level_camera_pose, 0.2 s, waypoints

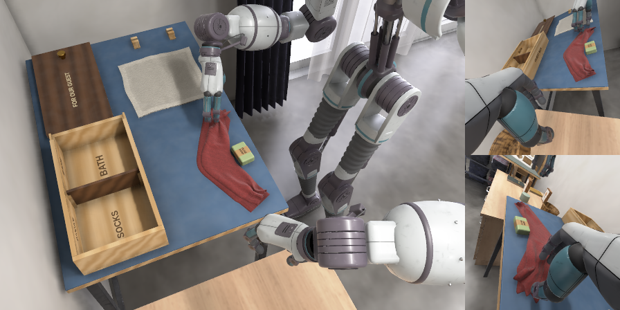R -57 993 912, 0 99 -13, -11 -13 -99, 52, tips 21 22 153, 30 94 155, 6 94 154. L 98 889 388, 0 100 1, 84 0 -54, 52, tips 21 -22 153, 30 -94 154, 6 -94 154. Camera 1038, 0 80 59, 100 0 0
R486748478500599487489487401052t500500500i500500500m500500500 L524722347500600501584500446052t500500500i500500500m500500500

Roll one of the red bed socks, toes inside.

R486753481500599487489487402052
